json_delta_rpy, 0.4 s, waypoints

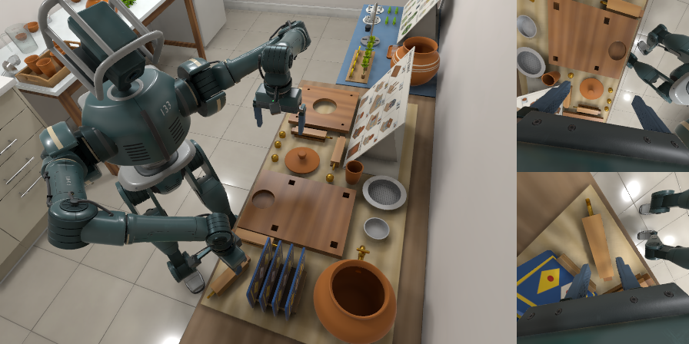R 474 -21 77, 0 0 -100, -99 -13 0, 46. L 341 289 327, -1 0 -100, -85 -53 1, 110. Base. Camera 869 -126 955, -54 33 -78, 61 78 -9

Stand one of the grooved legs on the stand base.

{"right": {"position": {"x": -0.1, "y": 1.1, "z": -54.3}, "rotation": {"roll": 0.0, "pitch": 0.0, "yaw": 0.2}}, "left": {"position": {"x": 0.0, "y": -0.1, "z": -0.1}}}
